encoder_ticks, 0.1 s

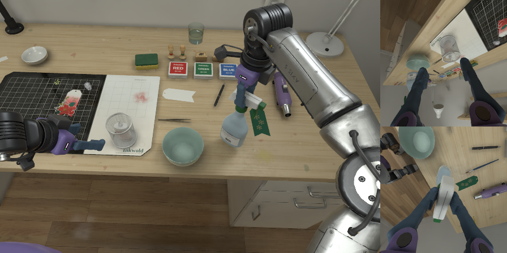R joints 129 29 -122 63 -56 97 -26, 580 -285 250, 0 0 -100, 79 -62 0, 23. L joints 130 43 -109 120 -86 59 -133, 472 114 202, 49 -30 -82, 52 85 0, 70. Torso joints 199. Camera 158 -144 740, 55 0 -83, 3 -100 2
3514,2381,655,2760,1414,3147,1749,23,3523,2543,812,3417,1072,2723,537,70,199

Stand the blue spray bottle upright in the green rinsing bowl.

3533,2344,678,2749,1433,3173,1783,0,3523,2543,812,3418,1071,2722,538,70,199
